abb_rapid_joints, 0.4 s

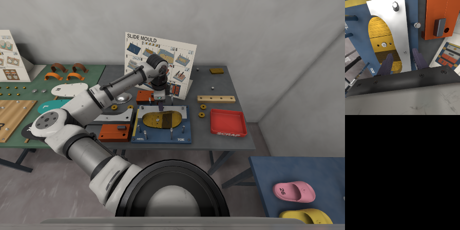R joints -64 86 88 113 -86 -93 37, 693 59 76, 0 1 -100, 100 7 0, 53. Torso joints 647. Base. Head 0 54. Camera 243 0 609, 58 0 -81, 0 -100 0
MoveAbsJ [-63.7,85.6,88.4,113.0,-86.1,-93.3,37.1], vmax, fine, tool0;
g_MoveTo 53.1;
Set_torso [647.5];
Set_base [0.0,0.0,0.0];
Set_head [0.1,54.4];

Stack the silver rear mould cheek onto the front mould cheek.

MoveAbsJ [-63.8,84.6,89.6,112.9,-84.7,-92.5,37.2], vmax, fine, tool0;
Set_base [-0.1,0.2,0.0];
Set_head [-0.1,54.3];
